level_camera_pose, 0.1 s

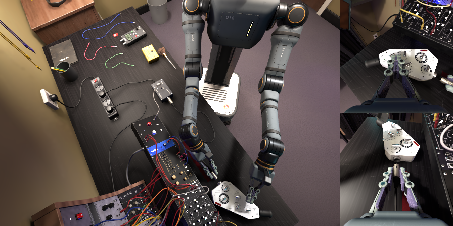R 129 892 82, 46 57 -68, -81 -4 -59, 17. L 264 839 -25, -31 53 -79, -93 0 37, 0. Camera 920, -7 92 39, 100 7 0
R532723271546557432419496441017 L566710244469553421407500537000

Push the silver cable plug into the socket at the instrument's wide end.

R533723270546557432419496442000
